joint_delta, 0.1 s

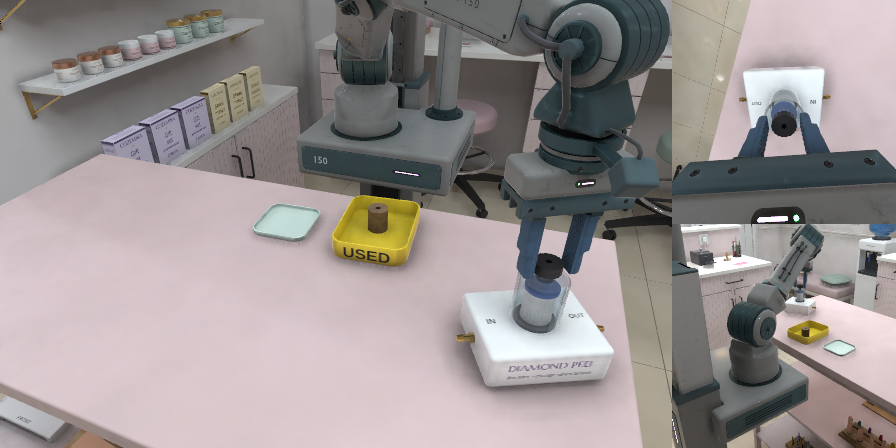R joints -16 57 49 58 -40 79 -153, 582 403 135, 0 1 -100, 50 -87 -1, 39. Torso joints 515. Base. Camera 1031 366 445, -76 -36 -54, -40 92 -4

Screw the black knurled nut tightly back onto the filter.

R495503498492499508499461 B500500500
